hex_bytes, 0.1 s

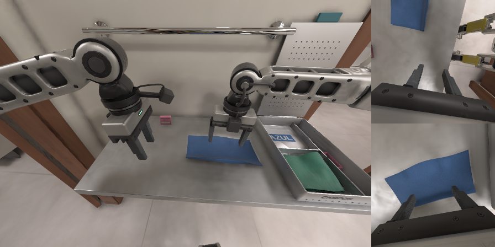R 136 309 292, -1 100 0, 98 1 -19, 90. L -105 253 216, 12 99 -1, -12 1 -99, 48. Base. Head -6 39. Camera 371, 0 63 78, 100 0 0

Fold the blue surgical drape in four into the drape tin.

80B7EF8018047FE7C02F17ED8027F5800800800910800800800800800
